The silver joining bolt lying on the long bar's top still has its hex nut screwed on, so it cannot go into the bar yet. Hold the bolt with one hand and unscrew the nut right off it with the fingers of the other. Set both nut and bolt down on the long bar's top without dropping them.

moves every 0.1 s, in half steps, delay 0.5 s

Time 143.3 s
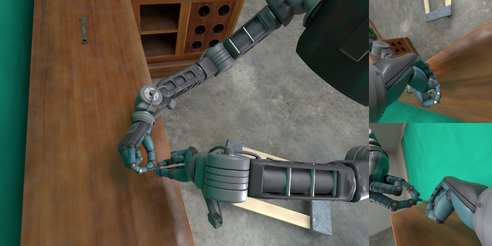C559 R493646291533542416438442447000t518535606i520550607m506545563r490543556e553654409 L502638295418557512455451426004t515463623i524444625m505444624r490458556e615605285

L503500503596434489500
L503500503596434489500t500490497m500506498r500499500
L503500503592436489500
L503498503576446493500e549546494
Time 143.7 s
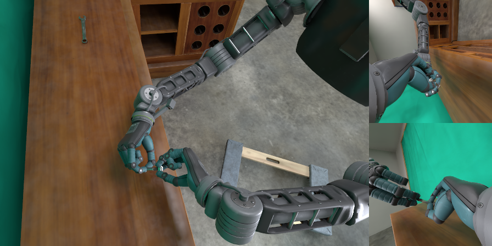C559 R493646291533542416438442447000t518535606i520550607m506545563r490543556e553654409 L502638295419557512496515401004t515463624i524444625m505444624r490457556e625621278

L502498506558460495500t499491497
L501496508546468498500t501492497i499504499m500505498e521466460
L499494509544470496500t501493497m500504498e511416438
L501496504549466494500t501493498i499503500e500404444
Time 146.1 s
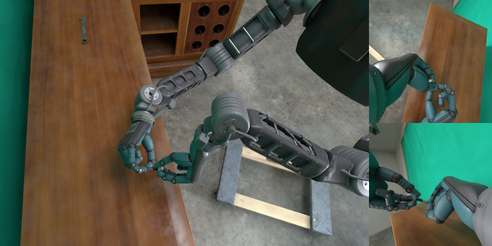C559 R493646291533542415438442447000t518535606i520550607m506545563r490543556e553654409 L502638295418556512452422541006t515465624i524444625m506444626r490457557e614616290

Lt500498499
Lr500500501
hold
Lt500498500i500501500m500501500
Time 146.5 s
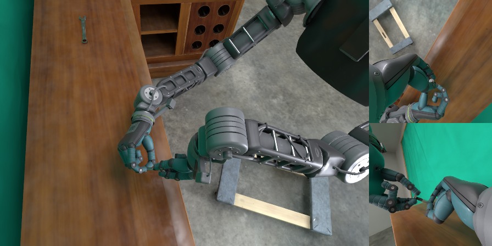C559 R493646292533542416438442447000t518535606i520550607m506545563r490543556e553654409 L501637295418556513444417503007t515465625i524444626m506444625r490459560e611618298

L500500500498500501500t500499500i500501500m500501500
L500500500496502501500t500502500i500498500m500498500r500500499
L500500500496502500500t500504500i500496500m500496500
L500500500496504500500t500508500i500490500m500490500r500501500e503496492
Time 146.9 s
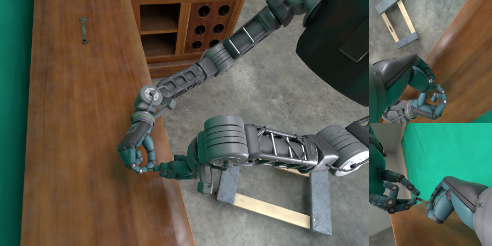C559 R493646291533542416438442447000t518535606i520550607m506545563r490543556e553654409 L502638295418556512443418496007t515466624i524444626m506444625r490459562e609619303

L500498500496504501500t500510500i500488500m500487500r500501502e503498490
L499498498488508502500t500506500m500491500r500501503e507500485
L498498501470520505500t500502500i500496500r500500503e513500472
L499498503447536507500e520500456
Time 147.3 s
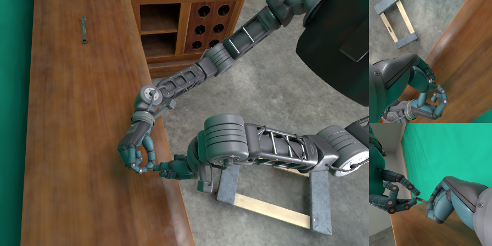C559 R493646292533542416438442447000t518535606i520550607m506545563r490543556e553654409 L502638295418556512443418498009t515467625i524443626m506443626r490459562e609620303

L501500502429550510500
L501502502414560511500r500500501
L501504504408564511500
L500502504404566513500
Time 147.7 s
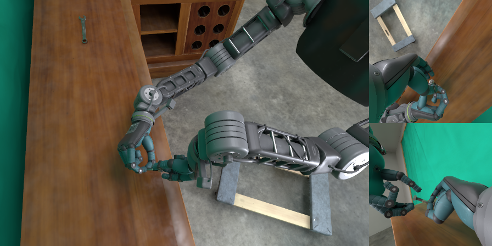C559 R493646292533542416438442447000t518535606i520550607m506545563r490543556e553654409 L502638295418556512445417511030t515476625i524431626m506431626r490460564e610619299

L501502502404566513500e550510439
L501500502404566513500
L501500502407566514500
L501500502407566514500e554486439
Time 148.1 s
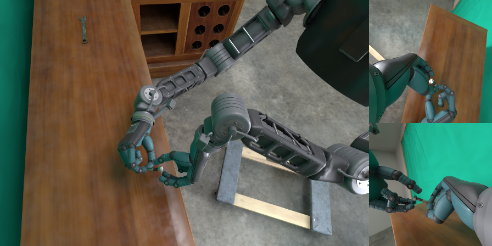C559 R493646292533542416438442447000t518535606i520550607m506545563r490543556e553654409 L502638295418556512468438572030t515476625i524431626m506431626r490460566e617623290

L503500501405566514500
L502498499405566514500
L500500500405566514500e545474455
L500498500405566514500
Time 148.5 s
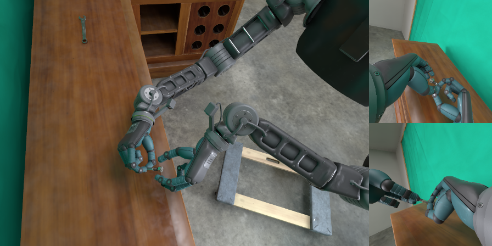C559 R493646291533542416438442447000t518535606i520550607m506545563r490543556e553654409 L502638295419557511507490599030t515476625i524431626m506431626r490460566e624624281

L499496498407566514500
L500496500412562512500e531544497
L499498498427552510500
L499502496441540507500
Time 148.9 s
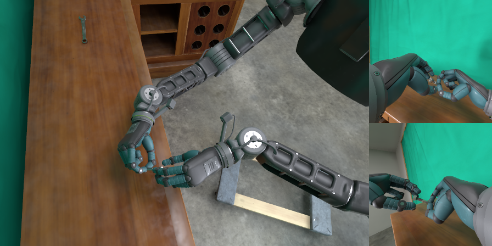C559 R493646292533542416438442447000t518535606i520550607m506545563r490543556e553654409 L502638296418557511547554570030t515476625i524431626m506431626r490460566e635621270

L499502492449534506500e498590552
L500502489441540507500
L500498494425552511500
L499498496411562512500
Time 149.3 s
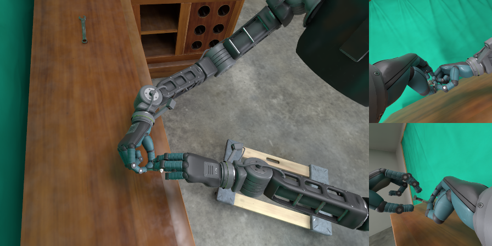C559 R493646291533542416438442447000t518535606i520550607m506545563r490543556e553654409 L502638297418556512556583492030t515476625i524431626m506431626r490460566e643626266

L497496499404566513500
L499496498404568513500
L499498498404566511500
L499498498404566511500
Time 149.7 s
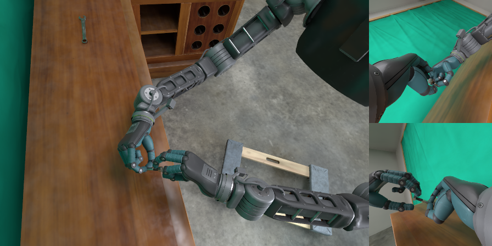C559 R493646292533542416438442447000t518535606i520550607m506545563r490543556e553654409 L503639295418557511545575451030t515476625i524431626m506431626r490460566e642637273

L497498499402566511500
L497498499404566511500
L499498498404566511500
L499498498404566511500
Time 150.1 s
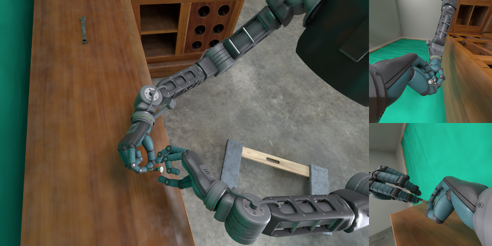C559 R493646291533542416438442447000t518535606i520550607m506545563r490543556e553654409 L502638295418556512498519402030t515476625i524431626m506431626r490460566e627622277

L498498501402566513500
L498498501402564513500
L499500503404564513500
L501500502404564513500
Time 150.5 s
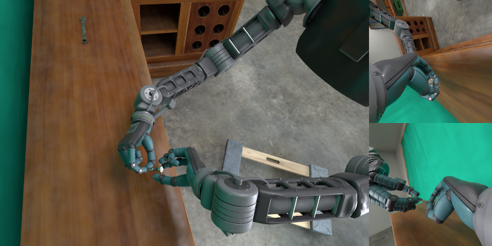C559 R493646292533542416438442447000t518535606i520550607m506545563r490543556e553654409 L502638294418556512456453423030t515476625i524431626m506431626r490460566e616605283

L501500502404566513500
L501500502404566513500e516480479
L501500504404564513500
L501502504421552513500
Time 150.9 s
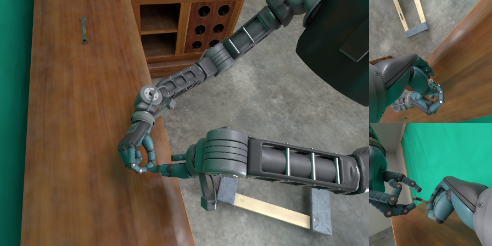C559 R493646292533542416438442447000t518535606i520550607m506545563r490543556e553654409 L502638294418556512443418495030t515476625i524431626m506431626r490460566e615597284

L501500502458530507500
hold
L498498501500500500500
hold
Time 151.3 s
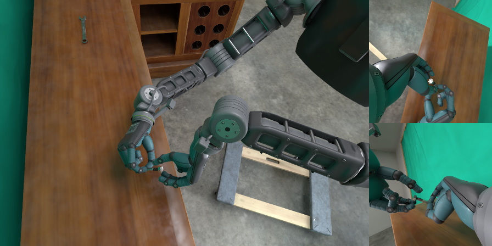C559 R493646291533542416438442447000t518535606i520550607m506545563r490543556e553654409 L502638294419557512462432562030t515476625i524431626m506431626r490460566e617594281

L500498500t500488500i500512500m500511500
L501498497502498499500t500495499i500503499m500502499
L499498498504496499500t500496499i500505499m500503499
L499500498504496500500t500495500i500505500m500506500
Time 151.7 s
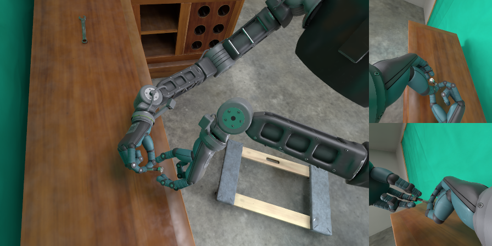C559 R493646291533542416438442447000t518535606i520550607m506545563r490543556e552655409 L502638294418556512479450584030t515476625i524431626m506431626r490460566e620591278

L500500500504498500500t500497500i500504500m500504500
L500500500504498500500t500497500i500505500m500505500
L500500500504498499500t500498499
L500500500504496499500t500492498i499505499m500504499r500500498
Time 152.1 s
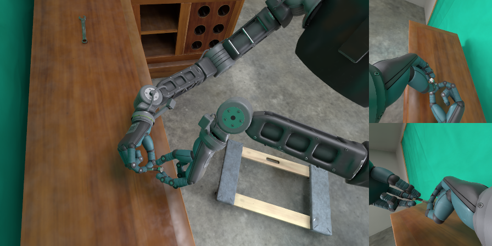C559 R493646291533542416438442447000t518535606i520550607m506545563r490543556e552655409 L502638294418557512477450583018t515469624i524437625m506435625r490460566e619591279

L500500500514490497500t501487496i498507497m500506497r500500497
L500500500533478496500t501487496m500506497
L499500498555462492500t501487496i499506498m500506497r500500497
L499500496577448488500t501488496r500500497
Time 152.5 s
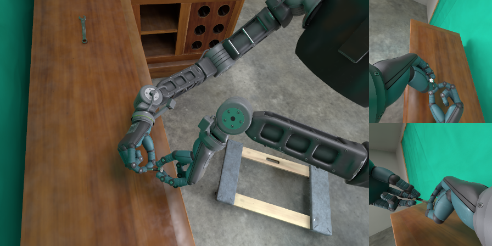C559 R493646291533542416438442447000t518535606i520550607m506545563r490543556e552655409 L502638294418556512476447581010t515466624i524442626m506441625r490460566e620591279

L499498496591438487500
L501500497596434487500r500500497
L502500499596434487500
L502500499596436487500t501489496r500499497
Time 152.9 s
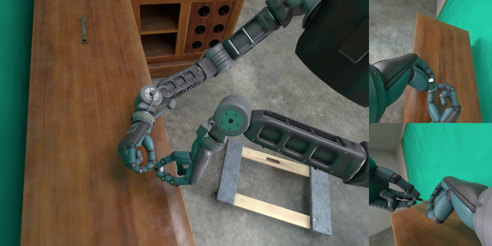C559 R493646291533542416438442447000t518535606i520550607m506545563r490543556e552655409 L502638294418556512463433564005t515463624i523444625m506442624r490460563e618593280

L502500499596436487500
L502502499596436487500t501490497m499505498r500499498
L502502499596434487500r500499499
L502502499596434487500r500499499
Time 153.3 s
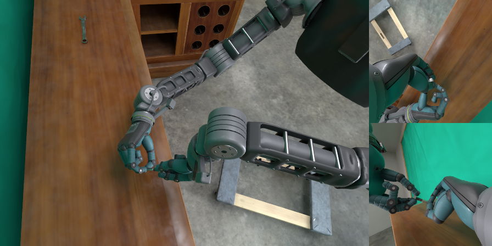C559 R493646291533542416438442447000t518535606i520550607m506545563r490543556e552655409 L502638294418556512443418500005t515463624i524444625m506442624r490460560e615597284

L503500501596434487500i499505498r500499499
L503502501594436488500
L503502501595436490500t500491497i499504499m500504499
L503502501595434490500r500499500
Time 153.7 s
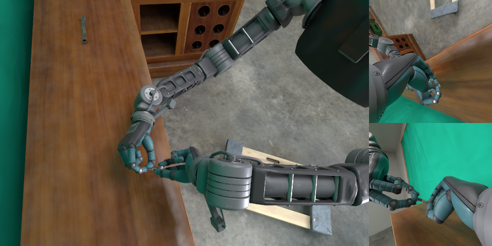C559 R493646292533542416438442447000t518535606i520550607m506545563r490543556e552655409 L502638294418556512458456420005t515463624i524444625m506443624r490458557e616606283

L503500503596434489500i499503499
L502500506596434489500t500492497
L502500506586440491500t500493498m500503499
L501500504566452494500t500494498i499503499
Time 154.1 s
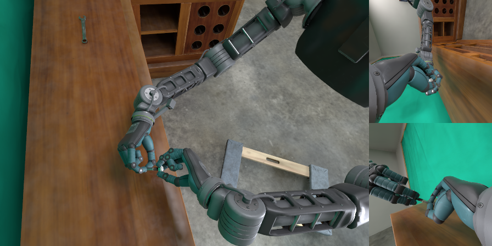C559 R493646292533542416438442447000t518535606i520550607m506545563r490543556e552655409 L502638295419557512501521402005t515463624i524445625m506443624r490457556e627623277

L501498504550464496500
L500496506544470496500t501494498
L501496508545472496500e505420451
L501496504554466495500e495406457
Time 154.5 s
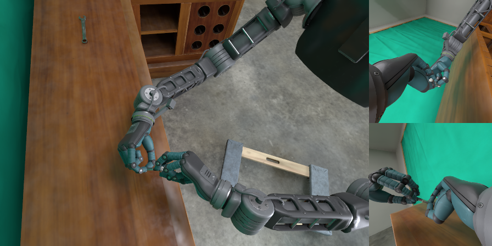C559 R493646292533542416438442447000t518535606i520550607m506545563r490543556e552655409 L502638295419557512539568438005t515463624i524444625m506442625r490457556e637635275

L502500499563458491500t501492498m501504498
L500502500570450488500
L499502503581444487500
L499500503589438486500e465510526
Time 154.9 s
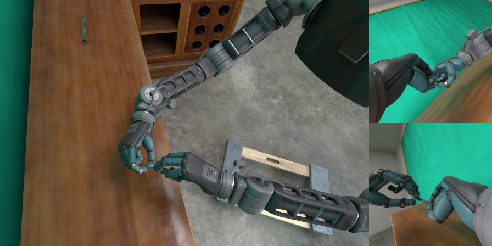C559 R493646292533542416438442447000t518535606i520550607m506545563r490543556e552655409 L502638296418556512554582483006t515464624i523445625m505442625r490457556e643630267

L501500502595434486500t501494498
L499498503595434486500i500502499r500501501e451522546
L499500503595434486500t500495499m499503499
L498498501595434486500r500501502e442506556
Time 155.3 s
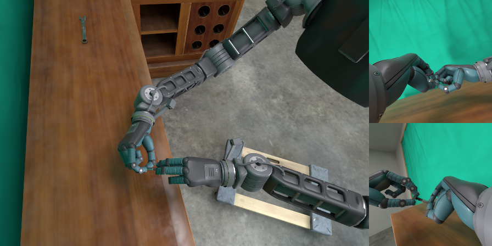C559 R493646291533542416438442447000t518535606i520550607m506545563r490543556e552655409 L502638295418556512557576533006t515464624i524444625m506442625r490457556e641621265

L500498500597432485500t500494498i499503499m500504498
L499496498595432486500e443492560
L499500498595434486500m500504499
L499498498596434487500m500504499
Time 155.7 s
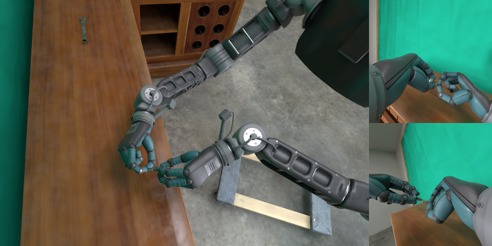C559 R493646292533542416438442447000t518535606i520550607m506545563r490543556e552655409 L502638295418556512533528590006t515464624i524444625m507442625r490457556e633624271

L499500498596434487500t501492498i499504499m500505498e460460536
L500500500589438486500r500500499e473438512
L500496496570450488500t500493498i499503499
L501496497555462492500t500494498m500503498e479498536
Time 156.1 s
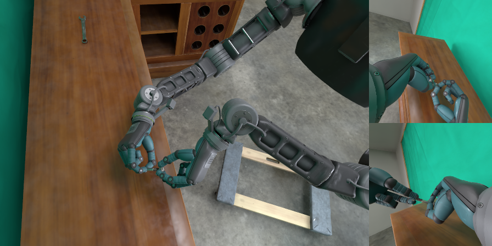C559 R493646292533542416438442447000t518535606i520550607m506545563r490543556e552655409 L502637295418556512481454587006t515464624i524444625m506442625r490458558e620625286

L500498500547468495500t500495499i499502500m500503499e475526563
L502502499543470495500t500496499m500502499r500500501e473524570
L501504497526480496500r500501502
Lt500496499i500502499r500501503
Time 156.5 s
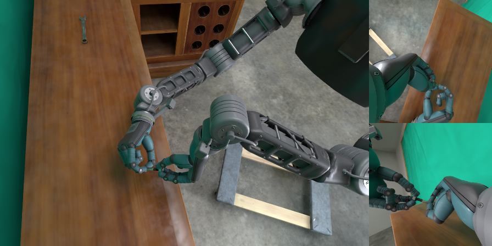C559 R493645291533542415438442447000t518535606i520550607m506545563r490543556e552655409 L502637295418556512449420530005t515464624i524444625m507443625r490458557e613616291

Lt500497499i500501499
Lr500500502
Lt500498500m500501500
L500498500497502499500t500499500r500500499
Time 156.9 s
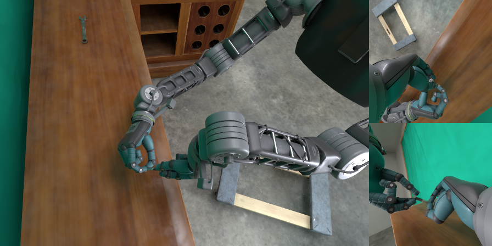C559 R493646292533542416438442447000t518535606i520550607m506545563r490543556e552655409 L502637295418556513443418496006t515464624i524444626m507442625r490458558e609620302

L500500500496502500500t500501500i500499500m500499500
L500500500496504501500t500503500i500496501m500496500
L500500500496504501500t500505499i500493500m500494499
L500498500496502501500t500512500i500486500m500487500r500501503e501498491
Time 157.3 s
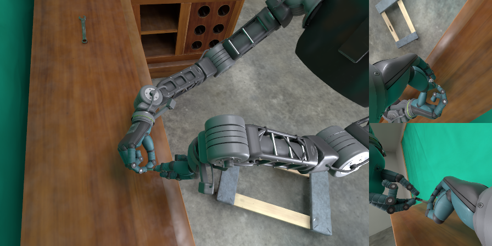C559 R493646292533542416438442447000t518535606i520550607m506545563r490543556e552655409 L502637295418556512443418496007t515465625i524444625m507442625r490459561e609620302

L500498500490506502500t500508500i500490500m500491500r500501505e503498486
L500498500474518504500t500505500m500495500r500501505e511500472
L498498501453534507500r500500504e520498456
L498500501431548509500e529496442
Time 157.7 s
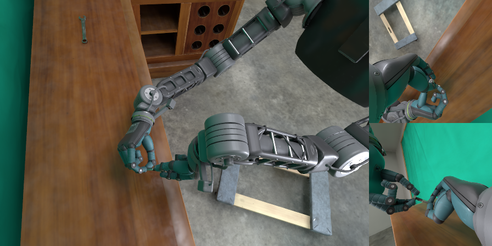C559 R493646292533542416438442447000t518535606i520550607m506545563r490543556e552655409 L502637295418556512443418498012t515467625i524442626m507440625r490459559e609620302

L501504502416558510500
L501504504408564511500
L501502504406566512500
L501500502404566513500e546508442
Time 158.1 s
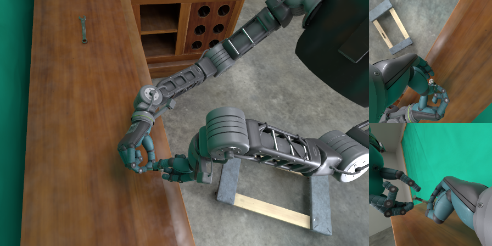C559 R493646292533542416438442447000t518535606i520550607m506545563r490543556e552655409 L502637295418556512447418520030t515476624i524431626m507430625r490460565e611620297

L501500502405566514500
L501500502405566514500
L501500504406566512500e553486442
L501502502406566512500
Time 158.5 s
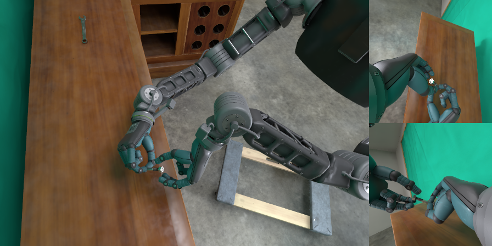C559 R493646292533542416438442447000t518535606i520550607m506545563r490543556e552655409 L502637295418557512471442576030t515476624i524431626m507430625r490460566e616621289

L502500499405566514500e549476449
L502500499405566514500
L500498500407566514500
L500498500409564513500
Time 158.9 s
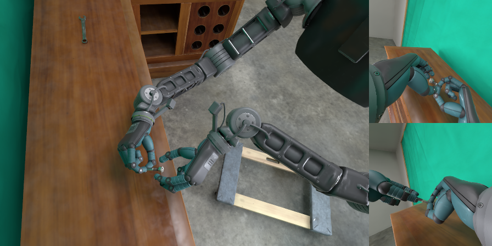C559 R493646292533542416438442447000t518535606i520550607m506545563r490543556e552655409 L502638295419557512522512597030t515476624i524431626m507430625r490460566e629621274

L500496500413562513500e533530490
L500498500427552510500e524566508
L499502498443540509500
L498500494453532507500e507604547
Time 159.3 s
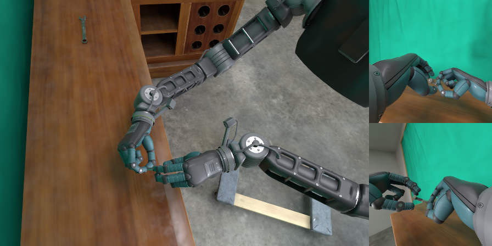C559 R493646292533542416438442447000t518535606i520550607m506545563r490543556e552655409 L502638296418557511554568549030t515476624i524431626m507430625r490460566e638617265

L499502492455530504500
L502500493443538509500
L500500496427552510500
L499500498414562511500
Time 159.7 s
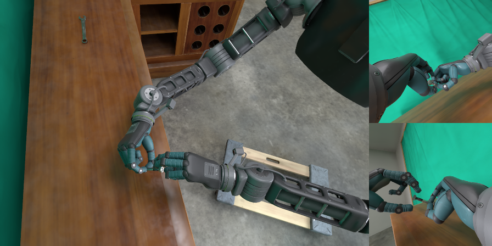C559 R493646291533542416438442447000t518535606i520550607m506545563r490543556e552655409 L503638296418557512556582491030t515476624i524431626m507430625r490460566e642622264

L497494499406566512500
L497496497404566513500
L499498498404566513500
L499498498404566511500
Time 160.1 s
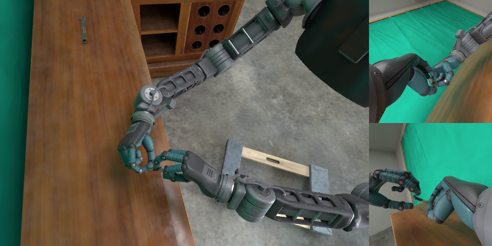C559 R493646292533542416438442447000t518535606i520550607m506545563r490543556e552655409 L503639295418557511540570441030t515476624i524431626m507430625r490460566e639639275

L499498498402566511500
L497496499402566511500
L498498501404566511500
L498498501404564511500
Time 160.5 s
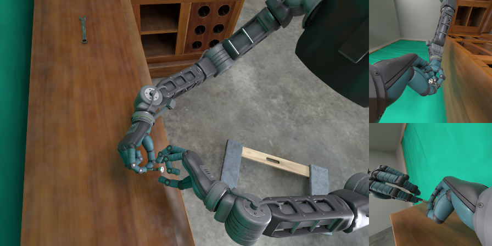C559 R493646291533542416438442447000t518535606i520550607m506545563r490543556e552655409 L502638295418556512497517402030t515476624i524431626m507430625r490460566e626623277

L499500498402564513500
L500498500402566513500
L501498502404566513500
L499498503404564513500
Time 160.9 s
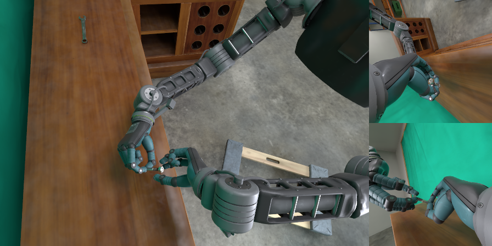C559 R493646291533542416438442447000t518535606i520550607m506545563r490543556e552655409 L502637294418556512456452425030t515476624i524431626m507430625r490460566e616606283

L500502500404564513500
L501502502404564513500e516480479
L501502504404566513500
L500500506425552511500
